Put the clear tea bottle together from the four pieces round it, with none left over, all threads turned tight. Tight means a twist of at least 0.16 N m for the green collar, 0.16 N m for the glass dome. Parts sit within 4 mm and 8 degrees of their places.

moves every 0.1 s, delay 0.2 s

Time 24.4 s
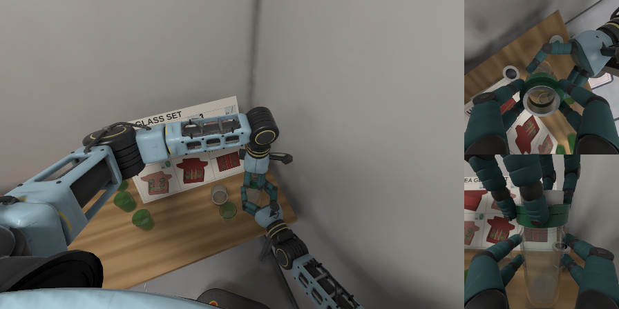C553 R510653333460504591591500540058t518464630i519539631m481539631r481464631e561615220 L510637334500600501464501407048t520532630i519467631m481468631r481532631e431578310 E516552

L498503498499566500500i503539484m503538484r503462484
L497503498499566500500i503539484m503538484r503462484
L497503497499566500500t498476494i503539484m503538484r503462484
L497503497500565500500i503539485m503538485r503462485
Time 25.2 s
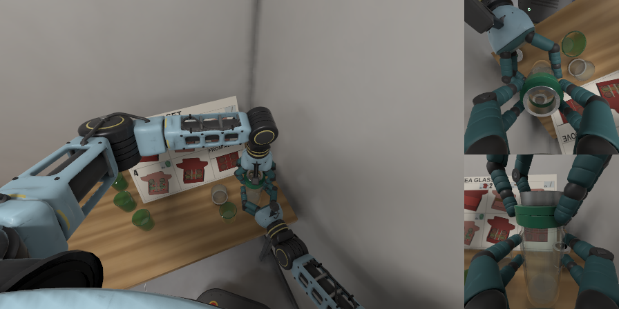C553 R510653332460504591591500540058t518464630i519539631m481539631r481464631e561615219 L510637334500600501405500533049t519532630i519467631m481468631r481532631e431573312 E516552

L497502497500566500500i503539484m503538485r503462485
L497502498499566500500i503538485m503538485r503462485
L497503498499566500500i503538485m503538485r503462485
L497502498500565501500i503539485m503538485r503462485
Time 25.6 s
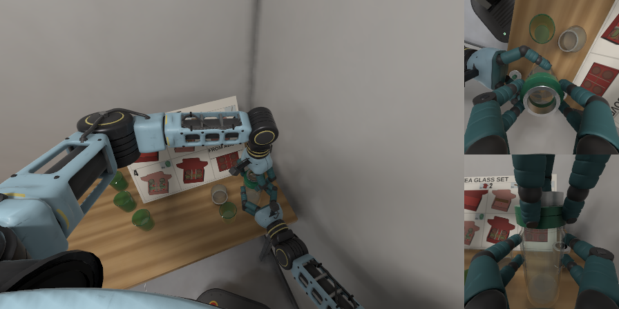C553 R510653332460504591591500540058t518464630i519539631m481539631r481464631e561615219 L510637334501600501455500589049t519532630i519467631m481468631r481532631e431571313 E516552

L497502497500565500500i503539485m503538485r503462485
L497502497500565500500i503539485m503538485r503462485
L497502497500566500500i503538485m503537485r503462485
L497502498500566500500i503538485m503537485r503462485
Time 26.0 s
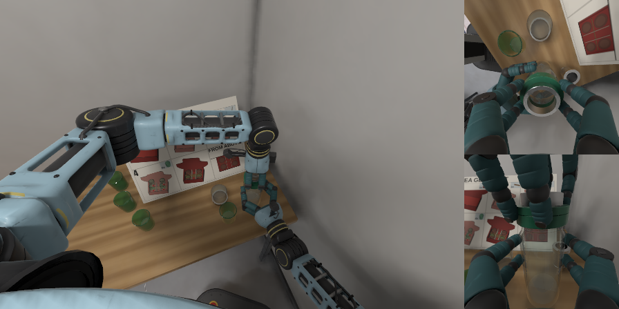C553 R510653332460504591591500540058t518464630i519539631m481539631r481464631e561615219 L510637334500600500529500596049t519532631i519467631m481469631r481532631e431569313 E516552

L497502498500562500500i503539485m503537485r503462485
L497502498500544500500i503539485m503538485r503462485
L497502498500524500500i503539485m503538485r503462485
Li503539485m503537485r503462485
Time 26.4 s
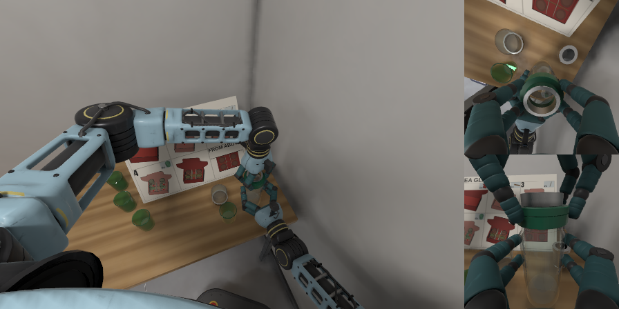C553 R510653332460504591591500540058t518464630i519539631m481539631r481464631e561615219 L510637334500600500584500554049t519532631i519467631m481469631r481532631e431568314 E516552

Li503539484m503537484r503462484
Li503539484m503537484r503462484
Li503539484m503537485r503462484
L497502498500499500500t499487498i502521495m502520495r502479495
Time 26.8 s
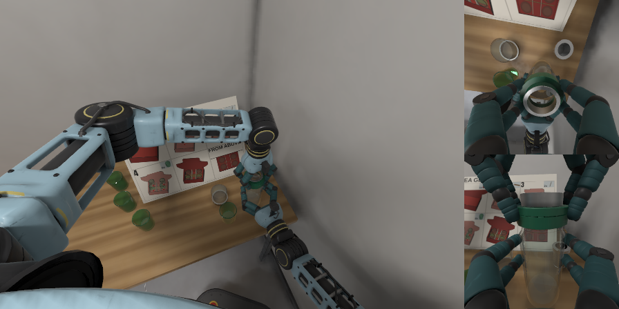C553 R510653332460504591592500540058t518464630i519539631m481539631r481464631e561615219 L510637334500600500588500547049t519532631i519467631m481469631r481532631e432568314 E516552

L497502498500498500500t500499500i500499500m500499500r500499500
L498502498500494500500t500502500i500498500m500498500r500502500
L498502498500487500500t500504500i500496500m500496500r500504500
L497502498500472500500t500507500i500494500m500493500r500507500
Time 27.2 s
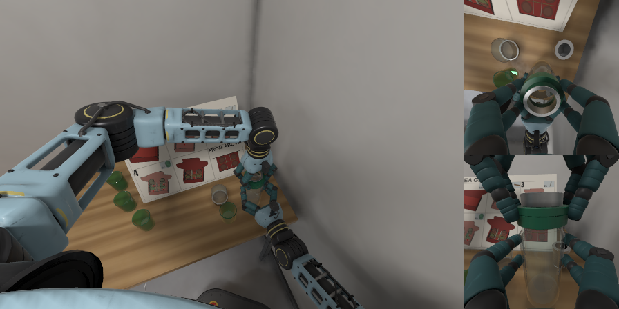C553 R510653332460504591591500540058t518464630i519539631m481539631r481464631e561615219 L510637334500600500587500549053t519534631i519465631m481466631r481534631e432568314 E516552

L497500499500454500500t500507500i500494500m500493500r500507500
L497499500500440500500t500504500i500496500m500495500r500504500e522505498
L498500500500433500500t499500500i500499500
L498500499500430500500
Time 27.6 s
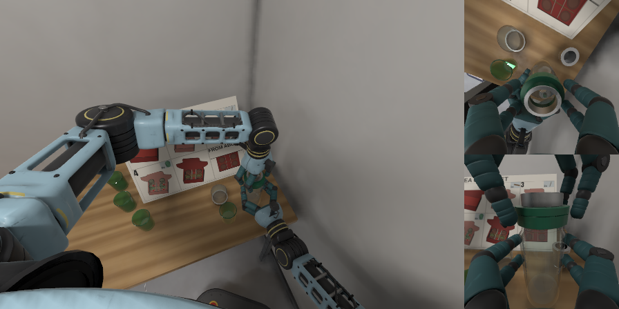C553 R510653333460504591591500540058t518464630i519539631m481539631r481464631e561615219 L510637334500600500557500582066t519542631i519459631m481460631r481541631e431569313 E516552

L498501499500429500500t500499500
L497501498500429500500
L497501499500429500500e522507497
L497501498500429500500
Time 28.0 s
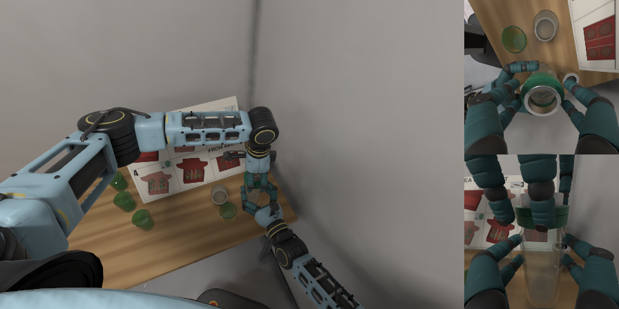C553 R510653333460504591591500540058t518464630i519539631m481539631r481464631e561615219 L510637334500600500478500598065t519541631i519459631m481459631r481541631e431572312 E516552

L498501499500429500500
L498500499500430500500
L498501498500430500500
L498500499500430500500
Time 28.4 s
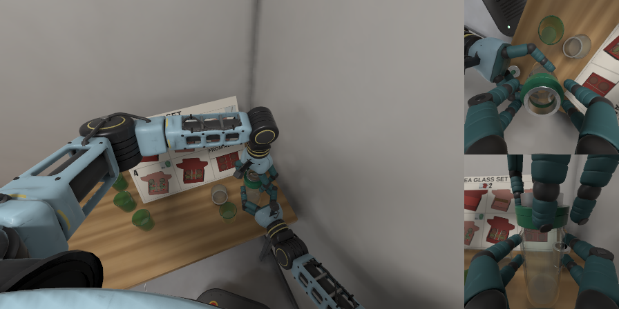C553 R510653333460504591591500540058t518464630i519539631m481539631r481464631e561615219 L510637334500600500413500549065t519541631i519459631m481459631r481541631e431575311 E516552

L497501498500429500500e522508496
L498501498500429500500
L498501498501429500500
L498501498501429500500
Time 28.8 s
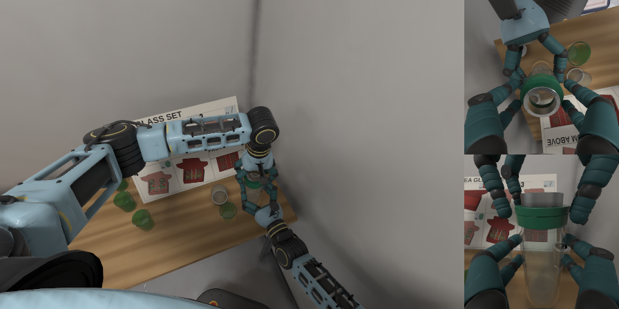C553 R510653333460504591591500540058t518464630i519539631m481539631r481464631e561615219 L510637334500600500405500469065t519541631i519459631m481459631r481541631e432578310 E516552

L498501498501429499500
L497500499500429499500e523508495
L497500499500430499500
L497500499500430500500
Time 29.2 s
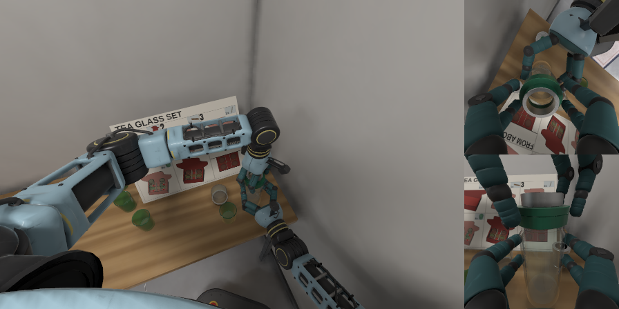C553 R510653333460504591591500540058t518464630i519539631m481539631r481464631e561615219 L510637334500600500459500409065t519541631i519459631m481459631r481541631e432582307 E516552

L498501498500430500500
L498501498500429500500
L498501498500429500500e525507494
L498501498500440500500t500494500i500505500m500506500r500495500
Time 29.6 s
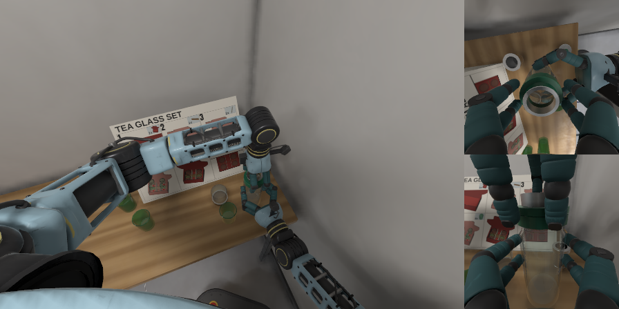C553 R510653333460504591591500540058t518464630i519539631m481539631r481464631e561615219 L510637334500600500540500408065t519541631i519459631m481459631r481541631e433587305 E516552

L498501498501460500500
L498501498501479500500t500495500i500505500r500495500
Lt500495500i500505500m500505500r500495500
Lt500495500i500500501m500505500r500495500
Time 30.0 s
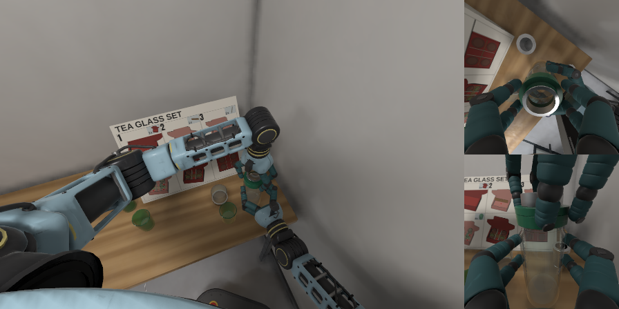C553 R510653333460504591591500540058t518464630i519539631m481539631r481464631e561615219 L510637334500600500582500443056t519535631i519463631m481464631r481537631e434589303 E516552

Lt499500500i500499500m500500501r500495500
Lt500501500m500499500r500495500
Lt500491499i500516498m500516498r500487498
Lt500480495i500531492m500531492r500472492
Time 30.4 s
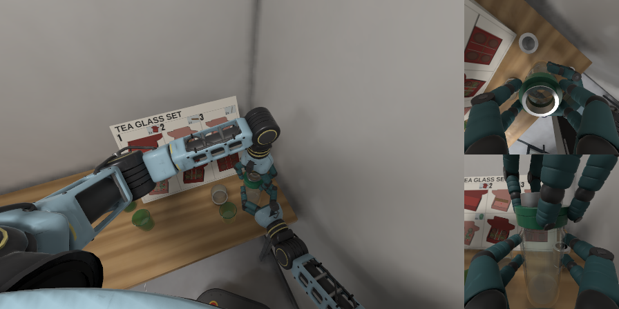C553 R510653333460504591591500541058t518464630i519539631m481539631r481464631e561615220 L510637334500600500583500445055t518534631i519462631m481464631r481533631e434589303 E516552

Lt500473491i500541485m500541484r500461484
Lm500540485r500461484
hold
Lt499475492
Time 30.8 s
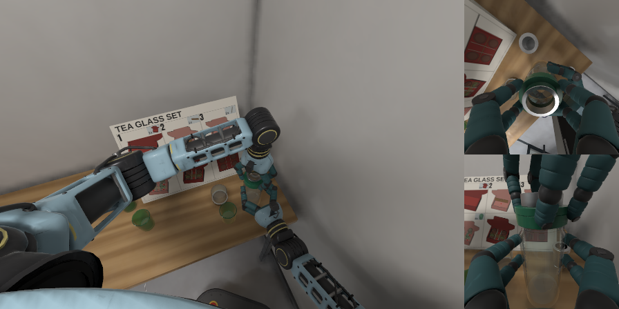C553 R510653333460504591591500540058t518464630i519539631m481539631r481464631e561615219 L510637334500600500583500445049t519531630i519465631m481467631r481531631e434589303 E516552

hold
L497501499
hold
hold
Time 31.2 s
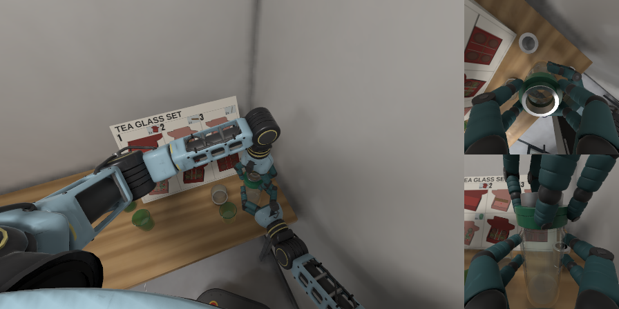C553 R510653333460504591591500540058t518464630i519539631m481539631r481464631e561615219 L510637334500600500583500445049t519531630i519465631m481467631r481531631e434589303 E516552

L497501499500524499500
L497501499500548499500
L497501499500567500500
L498501499500572500500
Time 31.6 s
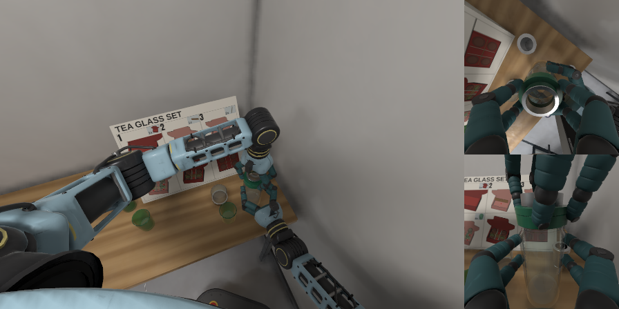C553 R510653333460504591591500540058t518464630i519539631m481539631r481464631e561615220 L510637334500600500569500428049t519531630i519465631m481467631r481531631e433588304 E516552

L498501499500573500500e518481512
L498501499499574500500
L498501499499574500500
L498501499499574500500
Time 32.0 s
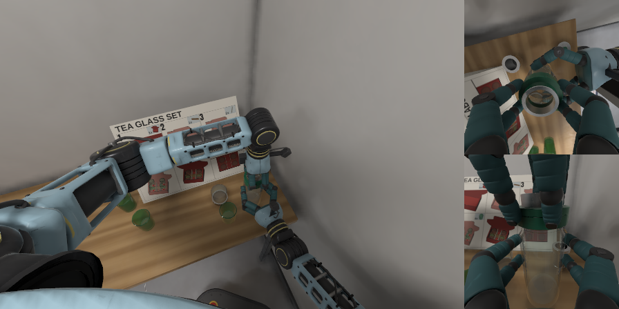C553 R510653333460504591591500540058t518464630i519539631m481539631r481464631e561615220 L510637334500600501491501400049t519531630i519465631m481467631r481531631e432583307 E516552

L498501498499574499500
L498501498499574499500
L499501498500574500500e521485506
L499501498500574500500
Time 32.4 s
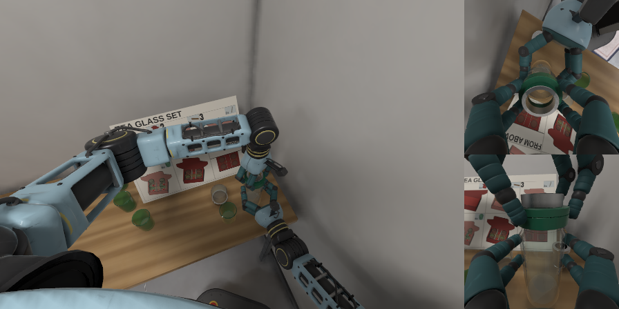C553 R510653333460504591591500540058t518464630i519539631m481539631r481464631e561615219 L510637334500600500418500443049t519531630i519465631m481467631r481531631e431580309 E516552

L498501498500574500500
L498501498499574500500
L498501498500574500500
L498501498500574500500
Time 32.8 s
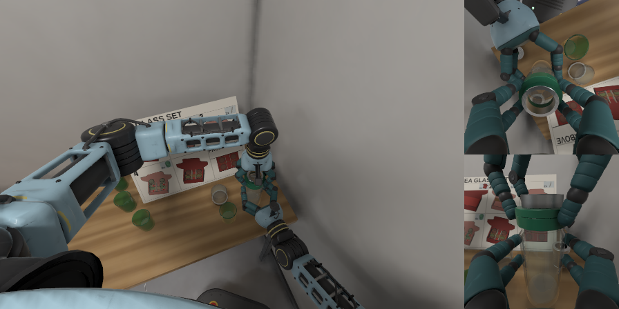C553 R510653332460504591591500540058t518464630i519539631m481539631r481464631e561615219 L510637334500600500403500526049t519531630i519466631m481467631r481531631e431576311 E516552

L498501498500574500500
L498501497500574501500e524490504
L498501497500574501500
L497501497500574500500
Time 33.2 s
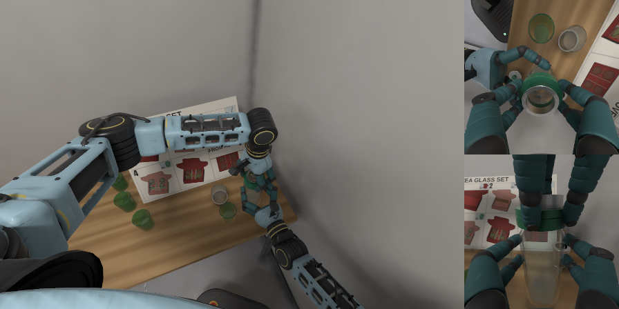C553 R510653332460504591591500541058t518464630i519539631m481539631r481464631e561615219 L510638334500600500458500591049t519531630i519466631m481467631r481531631e431573312 E516552

L497501498500574500500
L497501498500570500500t499481495i501531491m501530490r501471490
L497501498500552500500t500494499i500511498m500511498r500490498
L497501498500530500500t500501500i500499500m500499500r500501500
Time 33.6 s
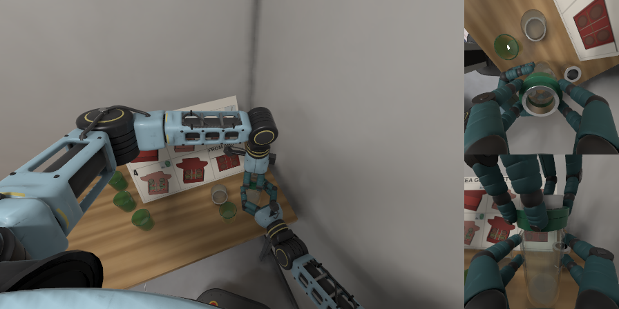C553 R510653332460504591591499541058t518464630i519538631m481539631r481464631e561615219 L510637334500600500541500591049t519531630i519466631m481467631r481531631e431569313 E516552

Lt500503500i500497500m500497500r500503500
L497501498500504500500t500504500i500495500m500495500r500504500
Lt499507500i500492500m500492500r500507500
Lt499507501i500496500m500495500r500507500
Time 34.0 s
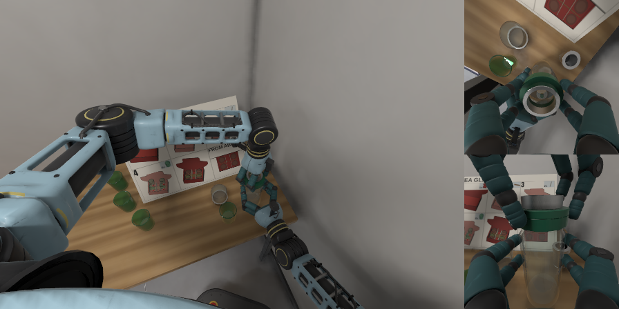C553 R510653332460504591591500540058t518464630i519539631m481539631r481464631e561615219 L510637334500600500564500577056t519535630i519463631m481464631r481536631e431569313 E516552

Lt499504501r500505500
Li500501500r500501500
L498500499501487500500t500499500e523499500
L498500499500464500500
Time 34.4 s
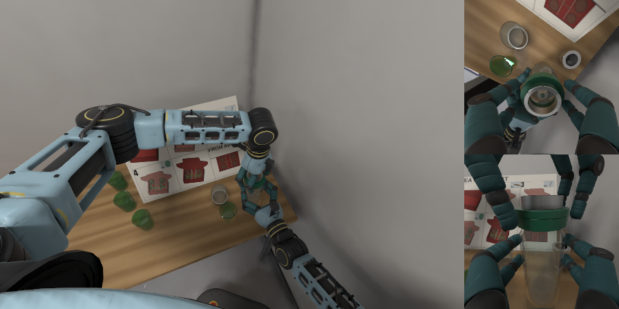C553 R510653333460504591591500540058t518464630i519539631m481539631r481464631e561615219 L510637333500600500564500577066t518541631i519459631m481460631r481541631e431569313 E516552

Rt500526494r500539486 L498500500500442500500
L497501499500431500500
L497501499500427500500
L497501498500426500500
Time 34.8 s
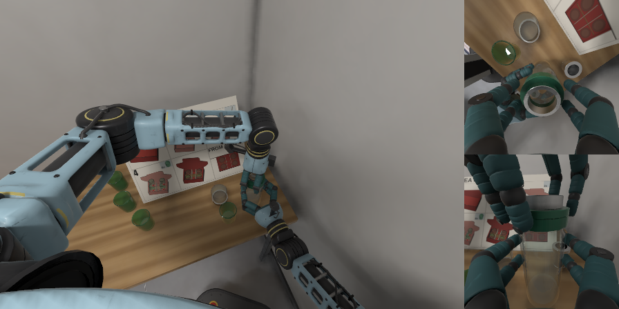C553 R510653333460504591591500540058t518464630i519539631m481539631r481464631e561615219 L510637334500600500515500599065t518541631i519459631m481459631r481541631e431570313 E516552

L498501499500426500500e522508496
L498501498500426500500
L498501499500426500500
L498501499500426500500
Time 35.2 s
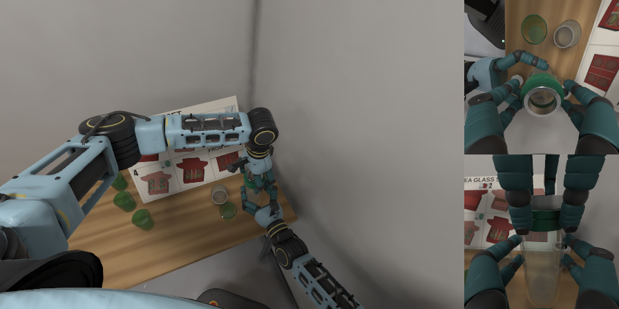C553 R510653333460504591591500540058t518464630i519539631m481539631r481464631e561615219 L510638334500600500435500576065t518541631i519459631m481459631r481541631e431573312 E516552

L497501499500426500500e522508496
L497500498500426499500
L497500498500426499500
L498500498500426500500
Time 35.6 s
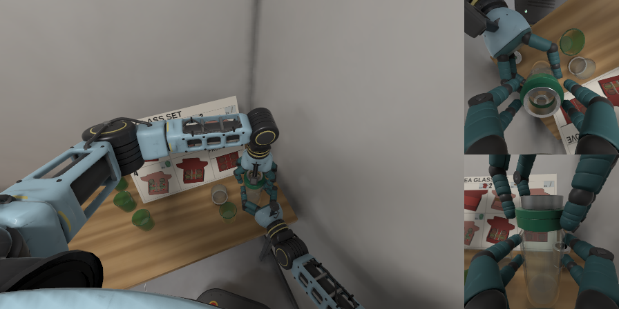C553 R510653333460504591591500540058t518464630i519539631m481539631r481464631e561615219 L510638334500600500400500498065t518541631i519459631m481459631r481541631e431576310 E516552

L498501499500426500500
L498501498500426500500
L498501499500426500500e523508495
L498501498500426500500
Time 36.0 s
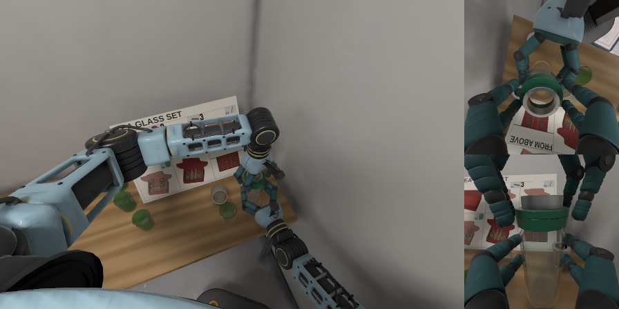C553 R510653333460504591591500540058t518464630i519539631m481539631r481464631e561615219 L510637334500600500437500422065t518541631i519459631m481459631r481541631e432581308 E516552

L497501498500426500500
L498500498501427500500
L498501498501427500500
L498501498501426500500e525508493
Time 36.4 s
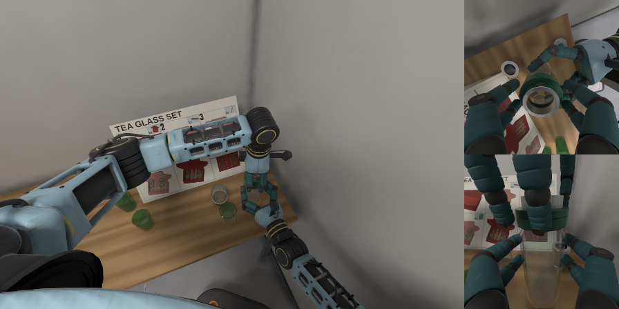C553 R510653333460504591591500540058t518464630i519539631m481539631r481464631e561615219 L510637334500600499519500402065t518541631i519459631m481459631r481541631e433585306 E516552

L497501499500437499500t500495500i500505500m500505500r500495500
L498500499500458499500
L498501498500478500500t500495500i500505500m500505500r500495500
Lt500495500i500505500m500505500r500495500
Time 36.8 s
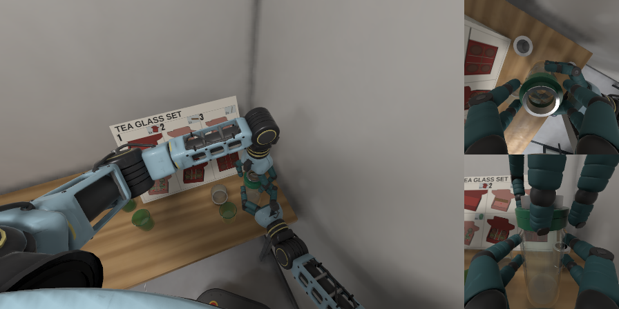C553 R510653333460504591591500540058t518464630i519539631m481539631r481464631e561615219 L510638334500600500580499440059t518537631i519462631m481462631r481538631e434589303 E516552

Lt500495500i500505500m500505500r500495500
Lt500499500i500499500m500501500r500495500
Lt500501500i500499500m500499500r500495500
Lt500490499i500515498m500515498r500486498
